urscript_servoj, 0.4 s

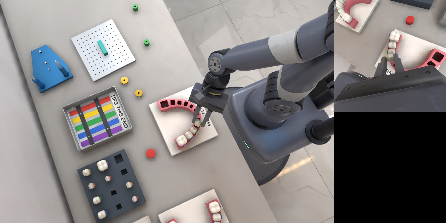R joints 39 6 133 53 49 60, 321 -40 940, 45 41 -79, 67 -74 0, 22. Torso joints 470. Base. Camera 512 128 1868, -11 -25 -96, -91 41 0
servoj([0.6887, 0.1107, 2.3144, 0.9207, 0.8592, 1.0402])
rq_move(204)
set_torso([0.470])
set_base([0.000, 0.000, 0.0000])

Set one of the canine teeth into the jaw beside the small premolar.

servoj([0.6896, 0.1891, 2.3362, 0.9959, 0.8001, 0.9281])
rq_move(254)
set_base([0.000, 0.000, 0.0003])
